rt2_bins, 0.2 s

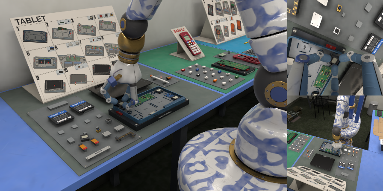R 489 58 30, 16 10 -98, 98 -9 15, 23, tips 0 -19 132, 18 9 132, -17 9 132. Base. Camera -84 497 419, 65 -61 -45, -68 -73 -1

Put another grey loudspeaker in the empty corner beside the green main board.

0 128 128 125 128 128 128 240 128 128 128 130 129 129 127 129 129 128 128 128
